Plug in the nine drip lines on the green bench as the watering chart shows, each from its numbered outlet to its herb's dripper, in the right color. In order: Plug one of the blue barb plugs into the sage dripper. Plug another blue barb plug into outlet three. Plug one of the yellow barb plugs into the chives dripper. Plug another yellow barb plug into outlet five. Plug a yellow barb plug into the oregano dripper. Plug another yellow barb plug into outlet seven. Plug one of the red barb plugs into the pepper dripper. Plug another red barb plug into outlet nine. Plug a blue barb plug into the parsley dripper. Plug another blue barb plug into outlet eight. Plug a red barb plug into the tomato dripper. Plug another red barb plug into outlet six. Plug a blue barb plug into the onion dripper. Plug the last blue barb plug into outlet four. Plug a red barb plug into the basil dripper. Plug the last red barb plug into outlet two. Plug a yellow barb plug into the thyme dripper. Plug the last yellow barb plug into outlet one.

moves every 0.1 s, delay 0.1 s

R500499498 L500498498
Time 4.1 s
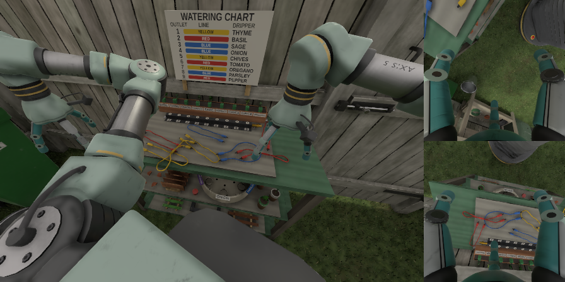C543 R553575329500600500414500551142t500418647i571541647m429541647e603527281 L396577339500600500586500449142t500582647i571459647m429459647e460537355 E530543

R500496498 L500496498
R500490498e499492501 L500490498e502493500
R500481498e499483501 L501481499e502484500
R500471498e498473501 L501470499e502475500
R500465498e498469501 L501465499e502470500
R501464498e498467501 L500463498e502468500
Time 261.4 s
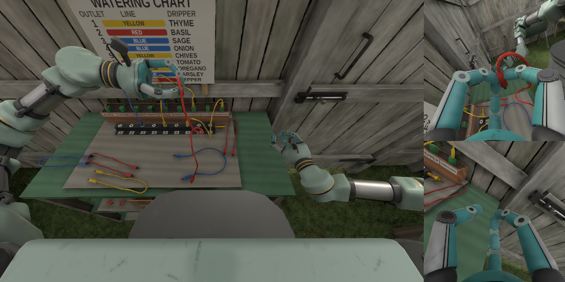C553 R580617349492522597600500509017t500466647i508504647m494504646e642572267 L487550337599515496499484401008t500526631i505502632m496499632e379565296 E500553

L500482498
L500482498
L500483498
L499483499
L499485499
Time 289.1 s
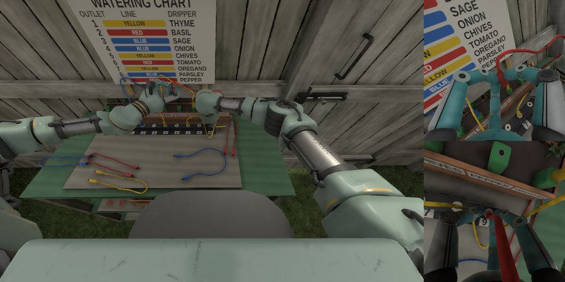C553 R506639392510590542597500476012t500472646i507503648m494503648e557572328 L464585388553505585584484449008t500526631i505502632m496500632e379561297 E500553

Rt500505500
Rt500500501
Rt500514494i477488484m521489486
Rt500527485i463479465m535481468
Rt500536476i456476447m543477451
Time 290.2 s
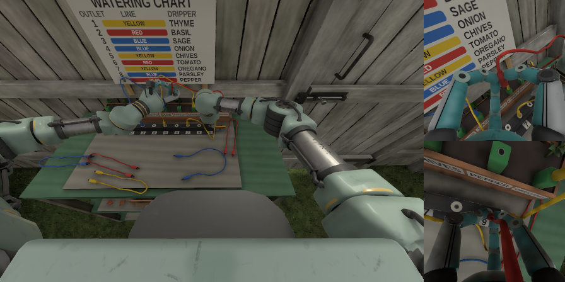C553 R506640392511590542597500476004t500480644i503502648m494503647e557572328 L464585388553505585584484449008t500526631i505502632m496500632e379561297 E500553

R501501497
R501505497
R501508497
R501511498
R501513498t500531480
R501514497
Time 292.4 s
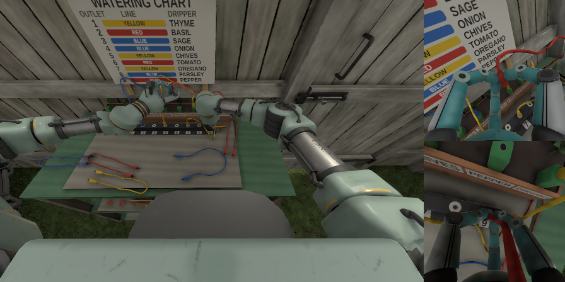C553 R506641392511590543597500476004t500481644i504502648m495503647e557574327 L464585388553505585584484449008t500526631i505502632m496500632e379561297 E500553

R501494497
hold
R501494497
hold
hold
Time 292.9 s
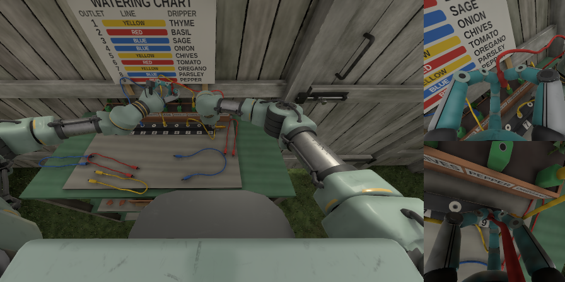C553 R506641391511590542597500476004t500480644i503502648m494503647e557573327 L464585388553505585584484449008t500526631i505502632m496500632e379561296 E500553

hold
Rt500498498i483490486m514493490
Rt500482499i505503499m501501498
Rt500484497i504503499m501501498
Rt500483497i502504499
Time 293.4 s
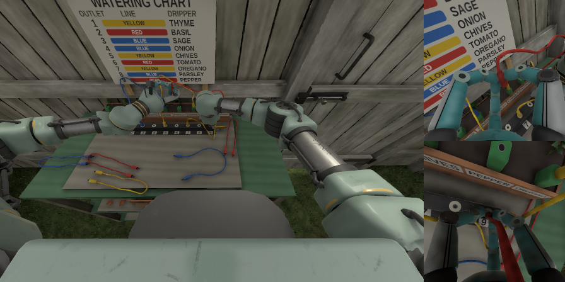C553 R506640392511590543597500476012t500471644i506501647m494502646e557573327 L464585388553505585584484449008t500526631i505502632m496500632e379561296 E500553

Rt500494501
Rt500502503
Rt500506504
Rt500505503
hold
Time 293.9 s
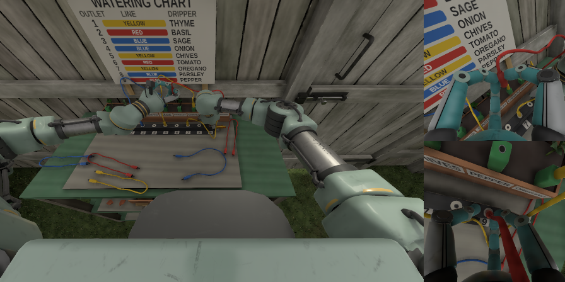C553 R506640392510590542597500476018t500465645i508504647m494503646e557573328 L464585388553505585584484449008t500526631i505502632m496500632e379561297 E500553

hold
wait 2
R502498492
R503496483
R500492472
R498486464501499501500 L504499500
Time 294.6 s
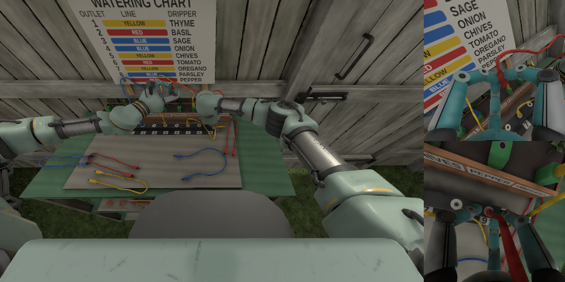C553 R506640390511590542597500476017t500466647i508504647m494503646e559573328 L464585388553505585584484449008t500526631i505502632m496500632e379561297 E500553

R500479464504494503500 L512504505500498500500
R507474466508489507500 L524511513499496501500
R518472470512485510500 L540521521498491501500
R529473471514485513500 L553528528496487502500
R541474471518487515500 L561534531495484502500
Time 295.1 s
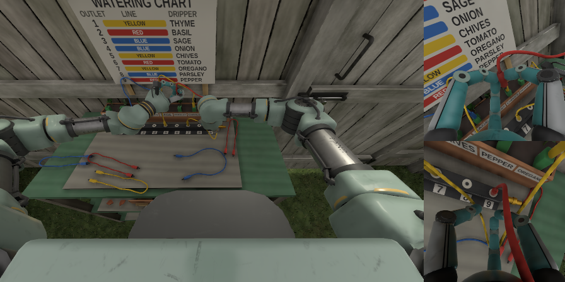C553 R507633378502587549599506485017t500466647i508504647m494503646e572570328 L469588391550506587586484452008t500526631i505502632m496500632e385563302 E500553

R550476470520489516500 L563538531495482502500t500489495i479507481m520510480
R558478468523493516500 L560542531495481502500t500487493i477508477m522511477
R564480467524496514500 L555545531495482502500t500485492i475509474m524512474
R567482467525500511500 L544546531496485502500
R569484469525502508500 L532544529497489501500
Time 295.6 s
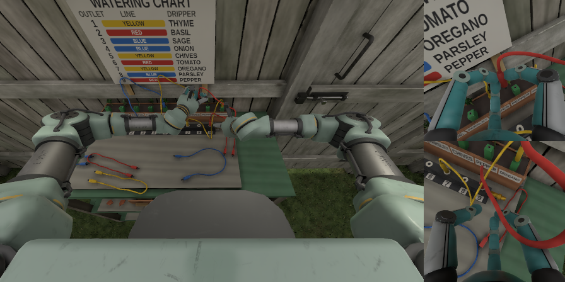C553 R524624368479569569596527502017t500466647i508504647m494503646e604575314 L490603404530512595595484472008t500525631i505502632m496500632e411574320 E500553

R570487471524504503500 L519537524
R570489472523505499500 L508529518
R570492473523505494500 L502519512
R570493474522505489500 L499512508t500488493i476508476m522511476
R571495475521504484500 L499506504t500492496i480506482m519509482
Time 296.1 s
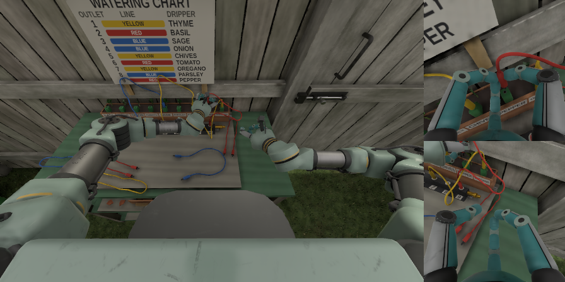C553 R550619358479544587595530507017t500466647i508504647m494503646e628580289 L498617414521515597597484482007t500525631i505502632m496500632e429583323 E500553

R570496476520503480500 Li481506483m518508483
R561498480517501481500
R549500484513500483500
R530501489
hold
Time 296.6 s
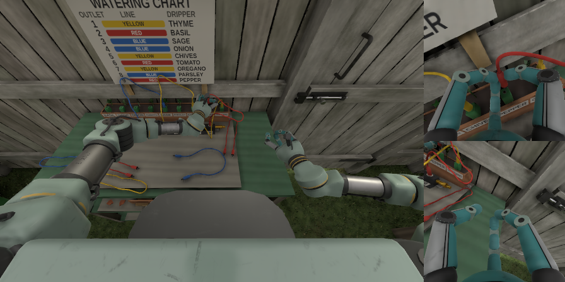C553 R575618350490525596599506509017t500466647i508504647m494503646e641575269 L498619415521515597597484482008t500526631i505502632m496500632e430584323 E500553

R505499497
hold
hold
hold
hold
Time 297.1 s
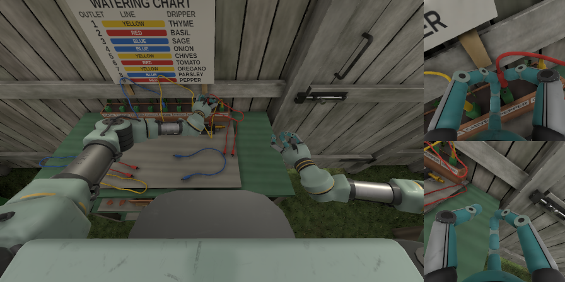C553 R580618349491522597600501509017t500466647i508504647m494503646e642574265 L498620415521515597597484482008t500526631i505502632m496500632e430584323 E500553

hold
L498498499
R498498500 L497498499
hold
hold
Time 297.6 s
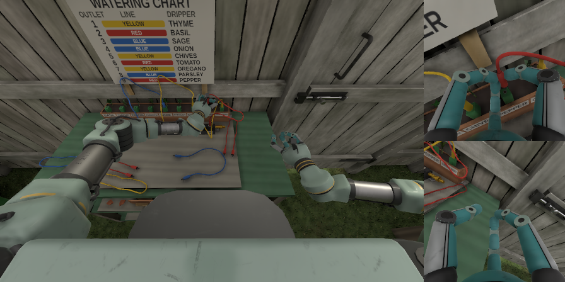C553 R580618349491522597600501509017t500466647i508504647m494503646e642574265 L498619415521515597597484482008t500526631i505502632m496500632e430584323 E500553

hold
L496503499502500498500
L494507499504500497500
L493510499
L495509500
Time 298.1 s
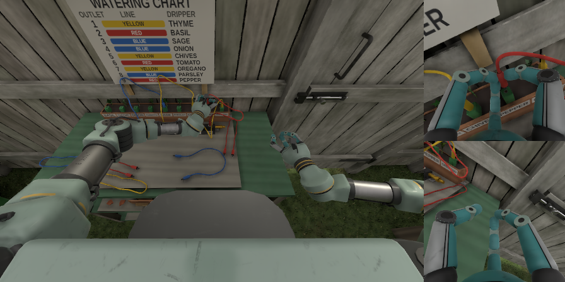C553 R579618349491522597600501509017t500466647i508504647m494503646e642574266 L497620415521514597597483482008t500526631i505502632m496500632e430585323 E500553

L497507501
L499506500
L499504499
L499502498
L499502498t500489495i478507480m520510480
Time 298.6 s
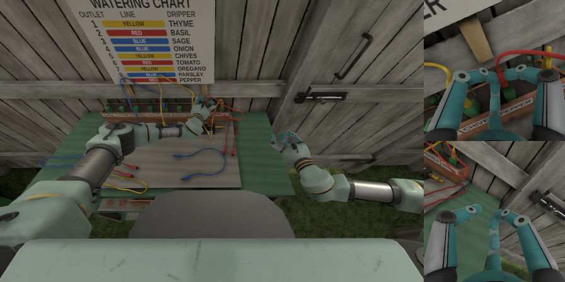C553 R579618349491522597600501509017t500466647i508504647m494503646e642574266 L496623416521511597597482481008t500526631i505502632m496500632e430587322 E500553

Lt500487494i476508477m522511477
Lt500485492i475509474m523512473
hold
L499503498
L499507498500500499500m523511474
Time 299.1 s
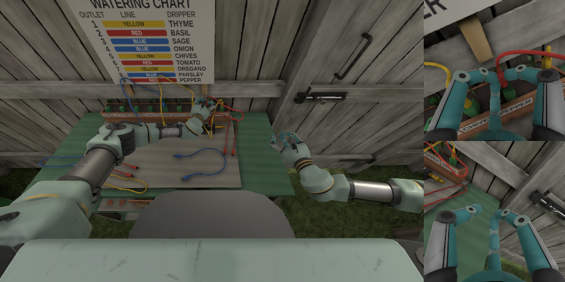C553 R579618349491522597600501509017t500466647i508504647m494503646e642574266 L496623416521511597597482481008t500525631i506503632m496500632e431588322 E500553

L498511499
L498513499t500486492
L498515498500500500500
L498516498
L498517497
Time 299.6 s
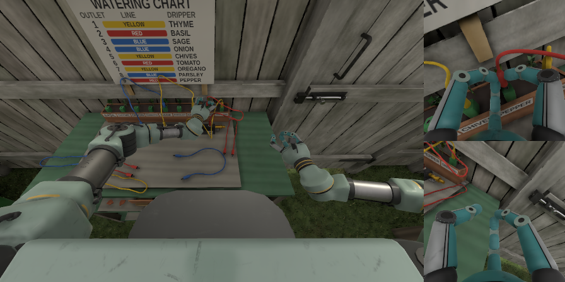C552 R579618349491522597600501509017t500466647i508504647m494503646e642574267 L496624417521509597596481481008t500526631i506503632m497500632e431589323 E500553

L498516498
hold
hold
L499508499
hold
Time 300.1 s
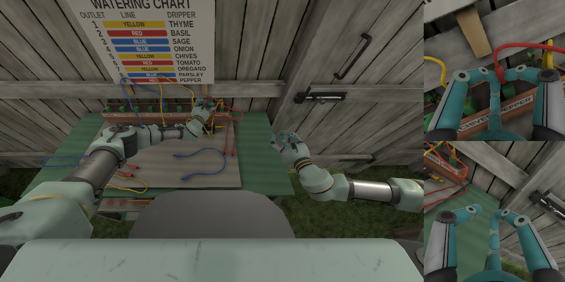C553 R579618350491522597600501509017t500466647i508504647m494503646e642574267 L496626417521510597596481481008t500525631i506503632m497500632e432590322 E500553

L499508498
hold
L498506498
L498504498
L498502498
hold
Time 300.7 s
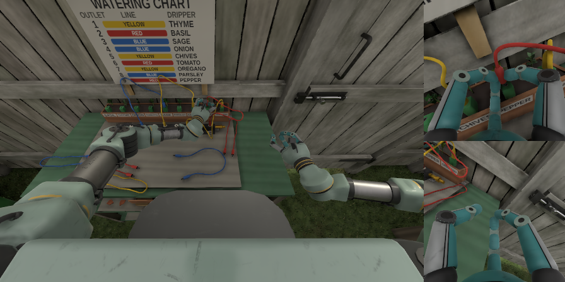C553 R579618350491522597600501509017t500466647i508504647m494503646e642574267 L496626417521510597596481481008t500525630i506503632m497500632e432590322 E500553

hold
L499502498i474509474
hold
hold
L499498498
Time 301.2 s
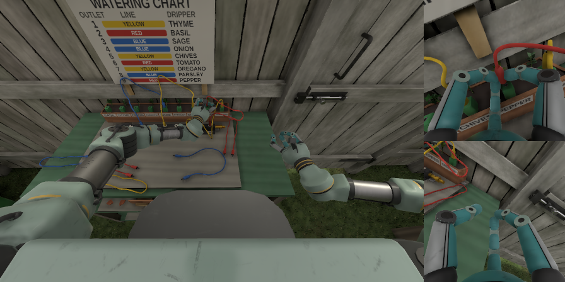C553 R579618349491522597600501509017t500466647i508504647m494503646e642574266 L496626416521510597596481481008t500525630i506503632m497500632e431590321 E500553

L499496499
L499495499
hold
Lt500489494i477507479m520509479
Lt500492496i480505483m517508483
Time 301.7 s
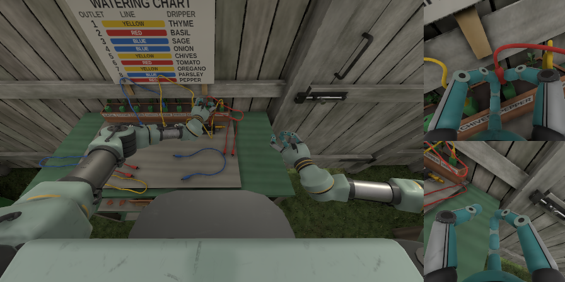C553 R579618349491522597600501509017t500466647i508504647m494503646e642574266 L496625416521510597596481481008t500525630i506503632m497500632e431589321 E500553

hold
hold
L499495499499500500500
L499492499
L499489499
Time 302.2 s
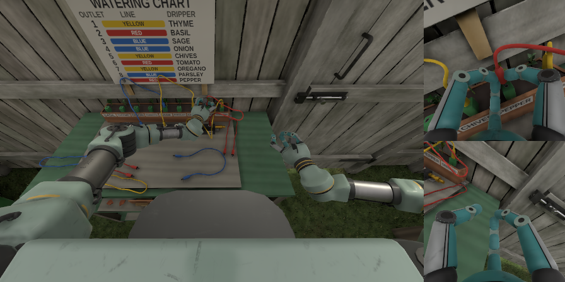C553 R579618349491522597600501509017t500466647i508504647m494503646e642574266 L496625416521510597596481481008t500526631i506503632m497500632e431589321 E500553

L500487498
L499489499
L499492499
hold
L499499499
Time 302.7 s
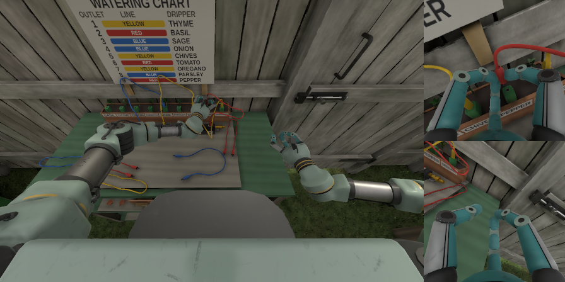C553 R579618349491522597600501509017t500466647i508504647m494503646e642574266 L496621416521511597596481481008t500526631i506503632m497500632e430587322 E500553

L499502499
L499505499
L499507498
L499508498
hold
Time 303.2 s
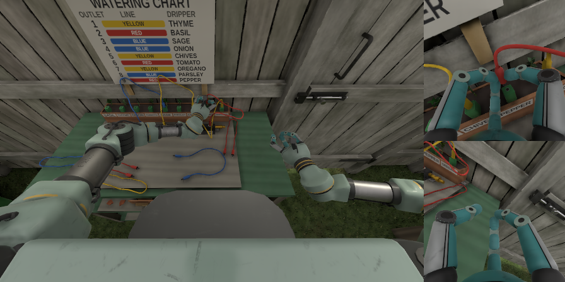C553 R579618349491522597600501509017t500466647i508504647m494503646e642574266 L496622416521511597596481481008t500526631i506503632m497500632e430587322 E500553

hold
hold
hold
L499503499
L499507499501500500500
L499510499
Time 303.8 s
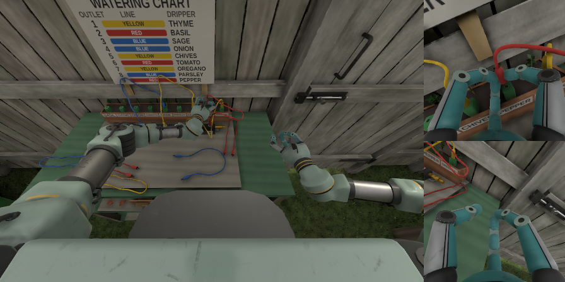C553 R579618349491522597600501509017t500466647i508504647m494503646e642574266 L496624416521511597596481481008t500526631i506503632m497500632e431588321 E500553

L499509498
L498509498t500490495i479506481m518509481
L498510497t500488494i476507478m520510478
L498510498t500486493i475508475m522511475
L498510499t500485492i474509473m523511473
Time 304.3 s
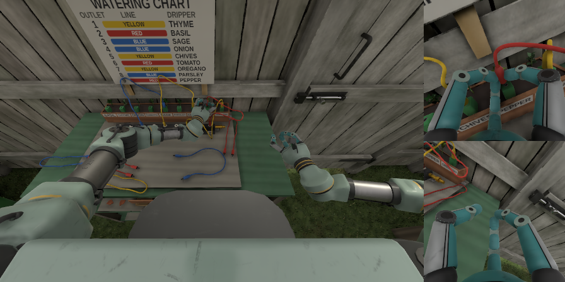C553 R579618349491522597600501509017t500466647i508504647m494503646e642574267 L496626417521509597596482481008t500526630i506503632m497500632e432590322 E500553

hold
hold
hold
L499509498
hold
L498507498
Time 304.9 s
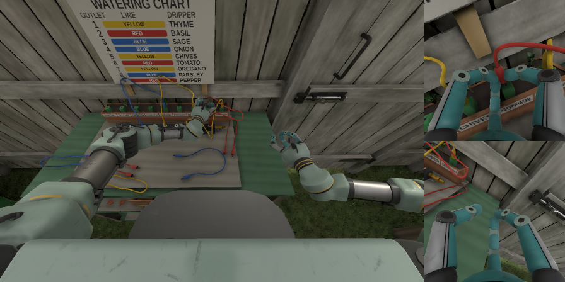C552 R579618350491522597600501509017t500466647i508504647m494503646e642574267 L496626417521510597596481481008t500525630i507503632m498500632e432590322 E500553

L498504498
L498502498
L498501498
hold
hold
